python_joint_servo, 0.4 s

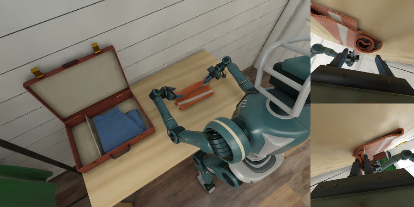R joints 30 8 3 69 65 -100 111, 522 -132 33, 1 85 -53, -96 15 22, 11. L joints 35 14 -11 67 77 -92 110, 535 104 55, -1 -86 -52, 99 8 -14, 80. Torso joints 390. Base. Camera -37 514 1006, 51 -20 -84, -49 -87 -9
right.servo_j([0.531, 0.148, 0.049, 1.210, 1.129, -1.738, 1.937])
right.gripper.move(0.011)
left.servo_j([0.609, 0.241, -0.189, 1.174, 1.335, -1.604, 1.925])
left.gripper.move(0.080)
torso.move(0.390)
base.move(0.000, 0.000, 0.000)

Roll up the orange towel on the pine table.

right.servo_j([0.531, 0.148, 0.049, 1.209, 1.128, -1.737, 1.936])
right.gripper.move(0.008)
left.servo_j([0.607, 0.227, -0.201, 1.130, 1.311, -1.581, 1.956])
